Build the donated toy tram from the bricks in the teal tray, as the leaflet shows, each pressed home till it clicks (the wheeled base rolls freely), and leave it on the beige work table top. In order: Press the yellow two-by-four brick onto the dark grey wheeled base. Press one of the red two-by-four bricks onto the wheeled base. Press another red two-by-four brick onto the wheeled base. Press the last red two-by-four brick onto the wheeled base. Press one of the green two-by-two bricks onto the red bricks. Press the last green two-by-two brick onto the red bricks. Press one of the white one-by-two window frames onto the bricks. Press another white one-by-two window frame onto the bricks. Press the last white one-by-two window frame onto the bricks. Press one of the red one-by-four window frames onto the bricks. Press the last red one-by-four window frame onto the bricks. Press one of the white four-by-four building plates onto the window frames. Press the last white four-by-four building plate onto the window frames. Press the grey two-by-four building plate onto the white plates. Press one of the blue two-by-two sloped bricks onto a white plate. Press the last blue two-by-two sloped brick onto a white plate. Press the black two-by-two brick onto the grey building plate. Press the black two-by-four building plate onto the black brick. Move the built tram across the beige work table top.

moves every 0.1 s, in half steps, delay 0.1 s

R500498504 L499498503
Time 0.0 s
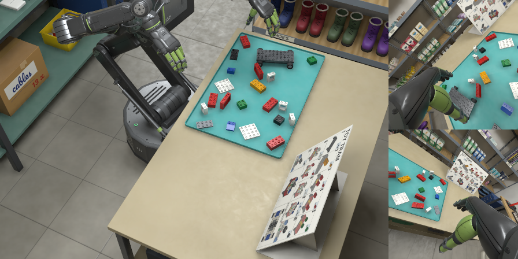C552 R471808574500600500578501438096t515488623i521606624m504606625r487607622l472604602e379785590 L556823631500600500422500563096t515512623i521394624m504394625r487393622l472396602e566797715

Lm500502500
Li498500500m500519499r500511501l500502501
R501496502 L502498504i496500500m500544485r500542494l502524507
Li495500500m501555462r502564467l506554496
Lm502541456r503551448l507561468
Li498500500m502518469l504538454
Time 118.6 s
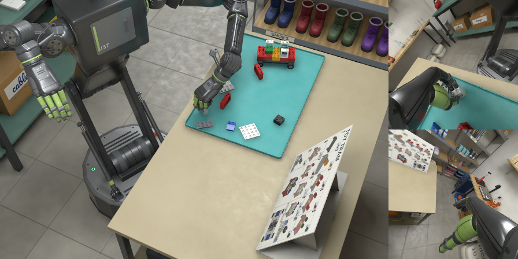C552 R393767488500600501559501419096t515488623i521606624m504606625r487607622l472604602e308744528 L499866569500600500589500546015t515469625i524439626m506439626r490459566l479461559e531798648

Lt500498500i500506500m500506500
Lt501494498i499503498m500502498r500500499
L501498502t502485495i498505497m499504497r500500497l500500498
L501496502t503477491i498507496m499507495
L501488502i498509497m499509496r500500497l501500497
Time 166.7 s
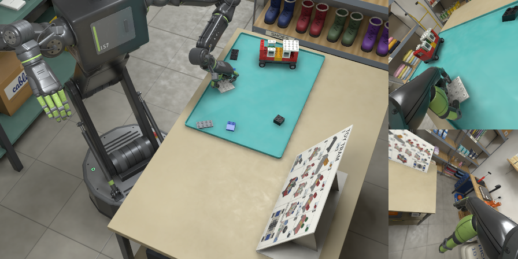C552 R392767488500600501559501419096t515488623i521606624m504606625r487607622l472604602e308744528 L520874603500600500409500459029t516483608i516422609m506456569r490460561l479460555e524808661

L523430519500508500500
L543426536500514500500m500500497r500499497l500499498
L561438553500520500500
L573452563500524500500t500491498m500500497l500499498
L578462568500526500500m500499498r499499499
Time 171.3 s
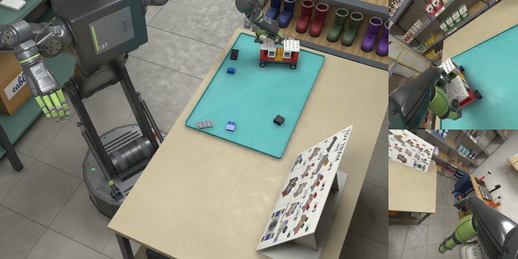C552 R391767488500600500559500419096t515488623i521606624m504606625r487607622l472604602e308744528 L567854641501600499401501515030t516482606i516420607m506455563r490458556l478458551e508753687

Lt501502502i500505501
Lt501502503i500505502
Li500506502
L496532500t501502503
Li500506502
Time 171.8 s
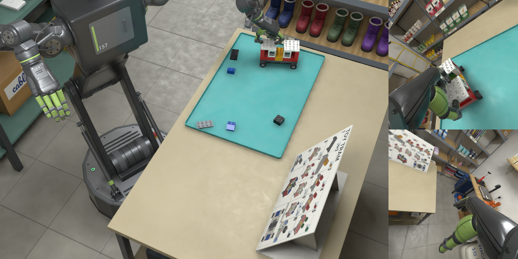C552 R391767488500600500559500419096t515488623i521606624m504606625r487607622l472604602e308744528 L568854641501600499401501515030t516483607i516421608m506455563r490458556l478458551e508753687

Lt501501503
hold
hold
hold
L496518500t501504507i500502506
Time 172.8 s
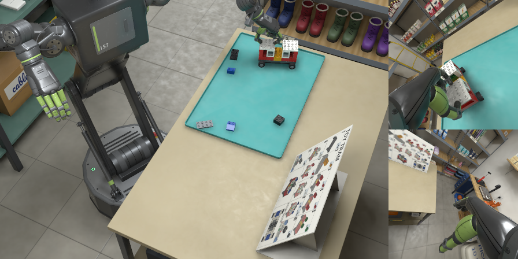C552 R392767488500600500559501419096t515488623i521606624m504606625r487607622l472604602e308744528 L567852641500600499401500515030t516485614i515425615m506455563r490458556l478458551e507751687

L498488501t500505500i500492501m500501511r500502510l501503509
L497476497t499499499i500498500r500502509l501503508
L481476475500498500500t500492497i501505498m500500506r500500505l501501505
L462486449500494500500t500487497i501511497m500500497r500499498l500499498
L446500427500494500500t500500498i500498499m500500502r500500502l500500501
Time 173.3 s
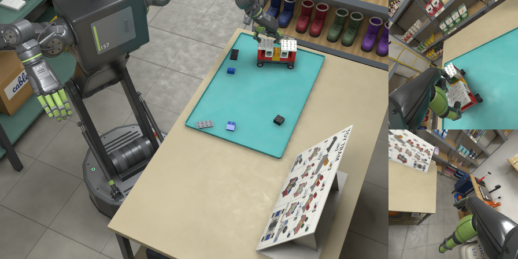C552 R393767488500600500559501419096t515488623i521606624m504606625r487607622l472604602e308744528 L564848638499600499401500514030t515484613i516422615m506456572r490460564l479461558e505748687

L439510419500492500500t500501499i500498500m500500502r500500501l500500501
L437512416500492500500t500507497i499494496m500500504r500500503l500501503
L437514416502492499500t500502500i500500499m500500501r500500501l500500501
L438514417502492499500t500503498i500498496m500500501l500500501
L437514416500494500500t500498499i500501500
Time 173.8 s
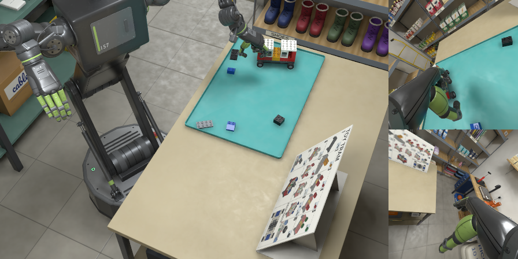C552 R392767488500600500559501419096t515488623i521606624m504606625r487607622l472604602e308744528 L548851616500600499400500507032t515485611i515421612m506457574r490460566l479461559e513760685

L438514417500494500500t500501499i500498499
L438514417500492500500t500501499i500499499
L438512417500492500500
L435512416503492501500
L435514416503492501500
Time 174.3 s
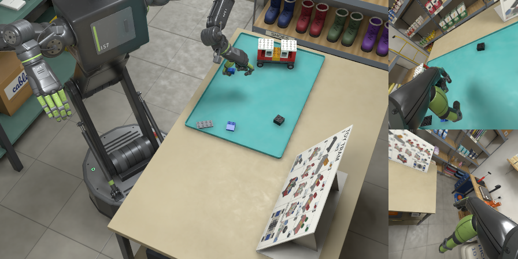C552 R393767488500600500559501419096t515488623i521606624m504606625r487607622l472604602e308744528 L531854594500600499400500500033t515486609i516420610m506456574r490460566l478461559e525789670

L438514417502492499500
L444512428500494500500e500572396
L451510438500494500500e512520402
L452508442500494500500e522478396
L448510433500494500500e521458377
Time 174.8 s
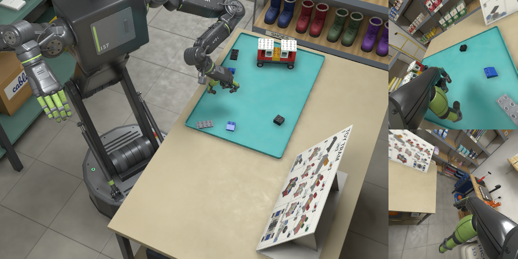C552 R392767488500600500559501419096t515488623i521606624m504606625r487607622l472604602e308744528 L516858574500600500400500493033t515486609i516420610m506456574r490460566l478461559e527812642

L444512426500492500500e508458367
L443512424500492500500e491472372
L446516431500494500500e480486394
L458528450500496500500e477492419
L474538468500496500500e483490442
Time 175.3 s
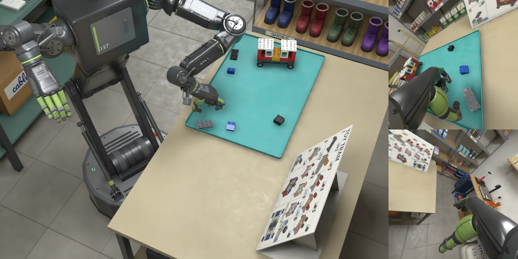C552 R392768487500600501559501419096t515488623i521606624m504606625r487607622l472604602e308744528 L501862555501600500401501487033t515486609i516420610m506456574r490460566l478461559e527804609

L488542486e487492464
L496538495e491502484
L498522501
hold
hold
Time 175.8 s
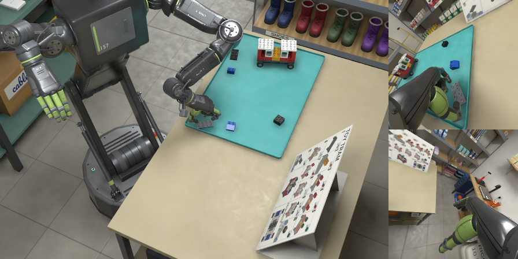C552 R392767488500600501559501419096t515488623i521606624m504606625r487607622l472604602e308744528 L498871552500600500401500486033t515486609i516420610m506456574r490460566l478461559e524803601

hold
hold
hold
L502500506
hold
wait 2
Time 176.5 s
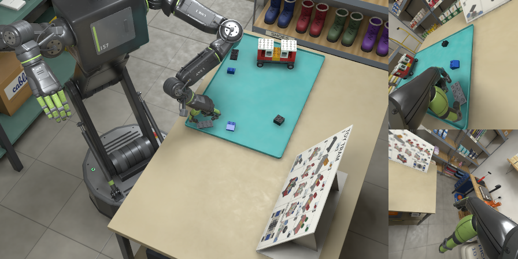C552 R392767488500600501559501419096t515488623i521606624m504606625r487607622l472604602e308744528 L498871552500600500401500486033t515486609i516420610m506456574r490460566l478461559e524803601

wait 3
L501508502
L500516500500498500500
L498518501
L501516502t501496498i501505498
L502510504t500497499i500503499
L500504504t500496498i500504498
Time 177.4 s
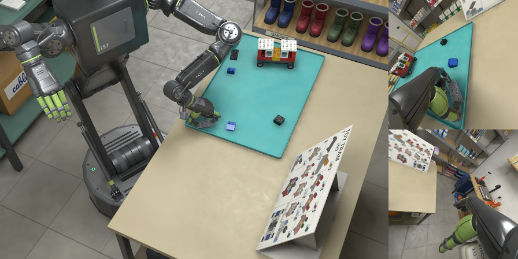C552 R392767488500600501559501419096t515488623i521606624m504606625r487607622l472604602e308744528 L498875552500600500401500485032t516486608i516421610m506456574r490460566l478461559e523805601

L499500503t500497500i500502500m500500499
Lt501494500i501506499m500500497r500500497l500500497
Lt500491499i501510498l501500497
L501498502m500500497r500500497
L501496502m500500497r500500497l501499498
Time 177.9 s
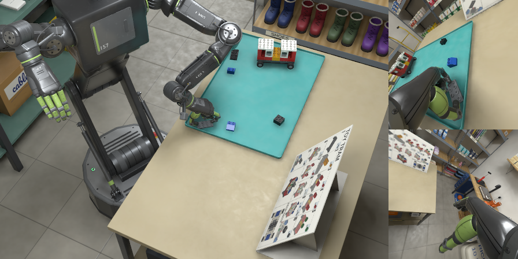C552 R392767488500600501559501419096t515488623i521606624m504606625r487607622l472604602e308744528 L498875552500600500401500485029t516484608i516422609m506456572r490460563l479461557e523806601

L501492502m500500497l501499498
L501486502m500500497r500500497l500500498
L502480506m500500497r500500497l500500498
L518470523498502501500
L537464543498504501500t501490498m500500497r500499497l500499498e531466550
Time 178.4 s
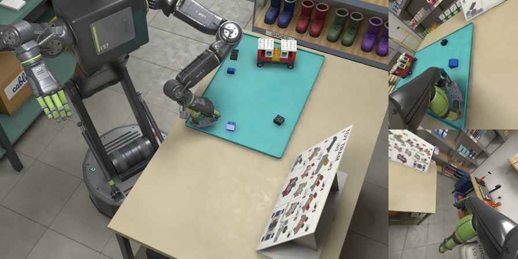C552 R392767488500600501559501419096t515488623i521606624m504606625r487607622l472604602e308744528 L498873552500600500401500485029t515484608i516423609m506456567r490460560l479460554e523805601

L554468562500506500500e539460575
L564474575501506502500e534464594
L568476580501506502500m500499498r499499499l500499499e530462609
L568476580500506500500e521462615
L568478580500506500500e509464617
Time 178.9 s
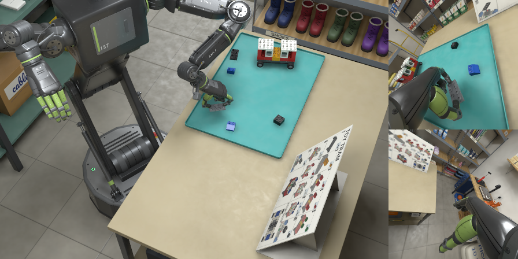C552 R392767488500600501559501419096t515488623i521606624m504606625r487607622l472604602e308744528 L513865568500600500401500490029t516484608i516422609m506456564r490459557l479459552e532795623

L567476578500506500500r500498499e501460623
L567474578500506500500
L564476577500506500500
L567476578500506500500
L567476578499508498500
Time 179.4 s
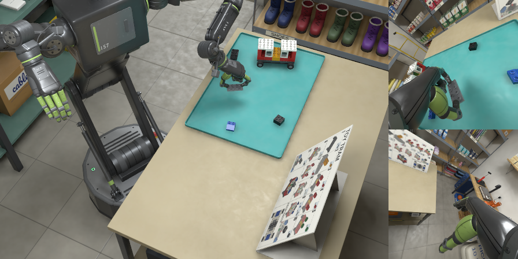C552 R393767488500600501559501419096t515488623i521606624m504606625r487607622l472604602e308744528 L531859588499600500400499496030t516484608i516422609m506455563r490457556l478458551e531786655

L567476578499508498500
L567476578500506500500
L568476580500506500500
L567476578500506500500
L566476577500506500500e446494563
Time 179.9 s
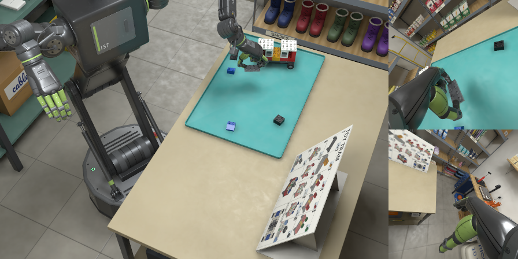C552 R393767488500600501559501419096t515488623i521606624m504606625r487607622l472604602e308744528 L550853609500600500400500503030t516484608i516422609m506455563r490457556l478458551e518780683

L566476577500506500500
L566476577499508498500
L564476577499508498500
L563478574500506500500
L556484563500504500500e482498514
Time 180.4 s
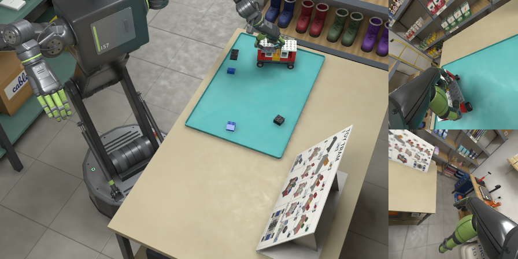C552 R393767488500600500559501419096t515488623i521606624m504606625r487607622l472604602e308744528 L568847630500600500400500509030t516484608i516422609m506455563r490457556l478458551e505777695

L537502543501504497500e493506505
L521518524
L508516508
L501506502500500500500
hold
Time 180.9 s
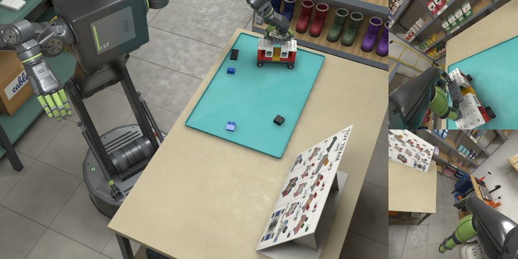C552 R393767488500600500559501419096t515488623i521606624m504606625r487607622l472604602e308744528 L577848640500600500401500512030t516484608i516422609m506455563r490457556l478458551e503777697

hold
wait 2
L498498496
L498498494
hold
hold
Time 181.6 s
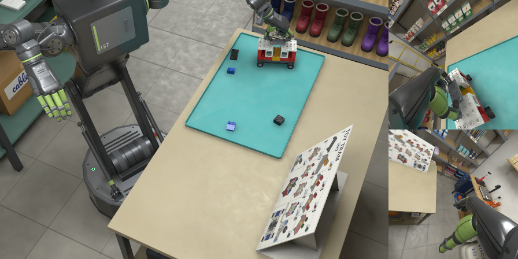C552 R393767488500600500559501419096t515488623i521606624m504606625r487607622l472604602e308744528 L577849640500600500401500512030t516484608i516422609m506455563r490457556l478458551e503777697

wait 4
L500500500500504500500
L500504500502506499500
L498506501502504499500
L498506501
L499504503
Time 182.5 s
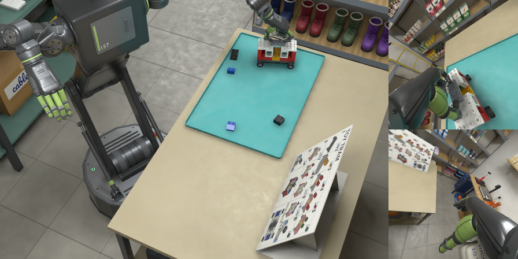C552 R393767488500600500559501419096t515488623i521606624m504606625r487607622l472604602e308744528 L577850640501600501401501515030t516484608i516422609m506455563r490457556l478458551e503777697

L499502503t500492498i502508497l500500499
L498502501t499494498i501506498
L500506500t499495499i501505499
L499510498t499497499i500504499
L499516498i500503500r500500501l501500501
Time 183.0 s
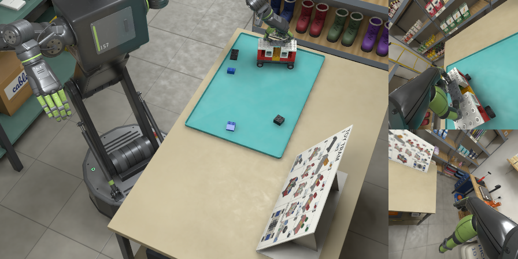C552 R392767488500600500559501419096t515488623i521606624m504606625r487607622l472604602e308744528 L577851640501600500401501515030t516484608i516422609m506455563r490457556l478458551e503777697

L497524499t499498500i500502500m500500502r500501502l501500502
L500528500t499499500i500501500m500500503l501501502
L497528499t500500501m500501504r500501503l500501503
Li500501501m500501504r500501503
Lm500501504r500501503l500501503
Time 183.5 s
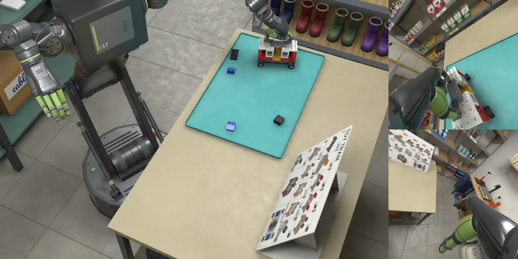C552 R391767488500600500559500419096t515488623i521606624m504606625r487607622l472604602e308744528 L577852640502600500401502514030t515483607i516420608m506456566r490458558l479459553e504777696

Lm500500503r500501503l501501503
Lt501502501m500500503r500501503
hold
Li500501501m500500502r500500502l500500501
Ll500500501
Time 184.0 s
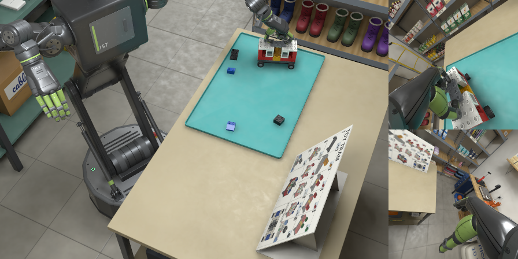C552 R392767488500600500559500419096t515488623i521606624m504606625r487607622l472604602e308744528 L577852640502600500401502514029t515483606i516420608m506456571r490459563l479461557e504777696

Lm500500501r500500501l500500501
Lm500500501
L498524501t500502501
L498514501t500501500
L500502500i500499502m500500499
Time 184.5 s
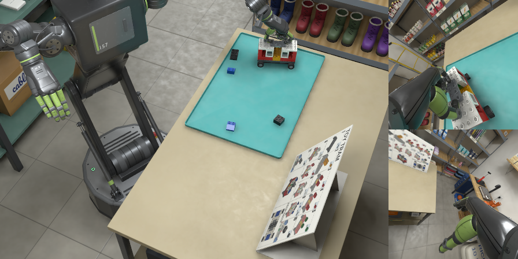C552 R392767488500600500559500419096t515488623i521606624m504606625r487607622l472604602e308744528 L577852640502600500401502514029t515483606i516420607m506456573r490459564l479461558e504777696

L499498498t499503502i499496505
L499494498t499504503i499495506
L497492499i499496506
L498490501i500497504
L498476501i500498503
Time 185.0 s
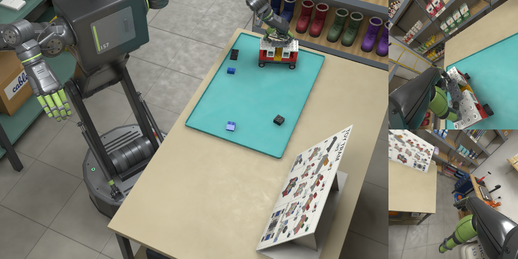C552 R392767488500600500558501419096t515488623i521606624m504606625r487607622l472604602e308744528 L577850640501600500401501515035t514487609i515417613m506456572r490459564l479461558e503777697

L499462498
L499468498t500501502i500502498m500500501r500500501
Li500503497m500500502l500500501
L499496498r500500501
Lr500500501l500500501
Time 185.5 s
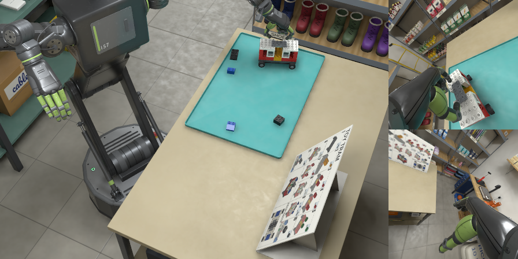C552 R393767488500600500559501419096t515488623i521606624m504606625r487607622l472604602e308744528 L577845640501600501401501515036t514488611i515417614m506457573r490459565l479461558e502776698

Lm500500501
hold
Lt501501501i500499502m500500501
Lt502505506i501494507m500499511
Lt503512511i503485512m499490532
Lt500519510i506481509m499461547
Lt498518505i505485503m500441537
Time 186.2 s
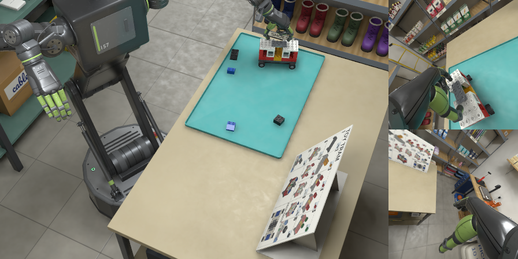C552 R393767488500600500559501419096t515488623i521606624m504606625r487607622l472604602e308744528 L577845640501600501401501515053t517497620i516405623m505453597r490459566l478461559e502776698

Lt502512501i506493500m501455518
Lt500504500m501475502
Lt500501500m501489500
Lt498500500
L491496489500502500500t499488501i500511501m500512500
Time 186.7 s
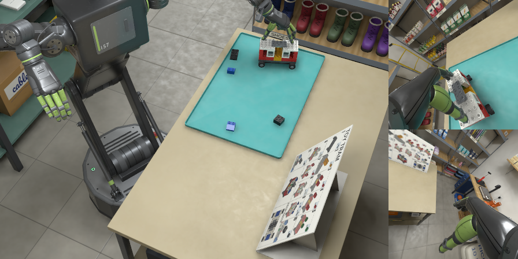C552 R393767488500600500559501419096t515488623i521606624m504606625r487607622l472604602e308744528 L577845640501600501401501515096t516512623i523394624m506396625r490459566l478461559e502776698

L476494469i500512501m500511500
L456496447500504500500t500488500i500513500m500511499e507508495
L437500431500508500500t500489500i500511500m500512500e508508494
L421512433498508501500t500487500i500512500m500512500e507506495
L410526449498508501500t500486500i500512500m500512500e500502500
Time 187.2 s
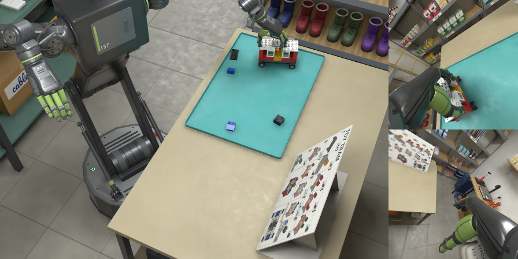C552 R393767488500600500559501419096t515488623i521606624m504606625r487607622l472604602e308744528 L566845628501600500402501519068t515495624i523412625m506413625r490459566l478461559e503777697

L404540466501506502500t500489500i500511500m500512500
L404546477501506502500t500491500i500505500m500505500
L413544484t500498500i500505500m500505500
L426540494500504500500t500498500
L441536503i500502500
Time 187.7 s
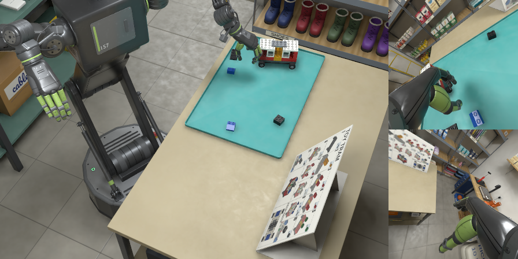C552 R392767488500600500559501419096t515488623i521606624m504606625r487607622l472604602e308744528 L542856621500600500403500524041t515481624i523425625m506425625r490459566l478461559e503777697

L448534511t500493499i500504499m500504499r500500499l501500499
L452534515t500498500i500502500m500501500r500501500l501500500
L457530516i501500500
L468520511t500502500r500500501l500500501e494506507
Li500499500m500499500e494504507
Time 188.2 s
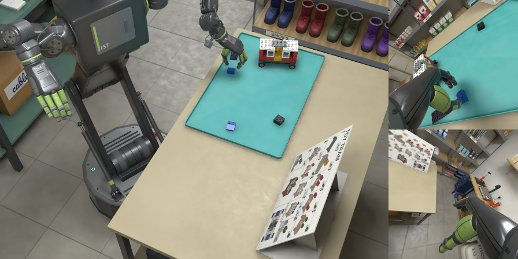C552 R392767488500600500559501419096t515488623i521606624m504606625r487607622l472604602e308744528 L529864624500600500403500525036t515478624i524428625m506428625r490460566l479461559e503777697

L498502501t500501500
hold
hold
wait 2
L503498501
hold
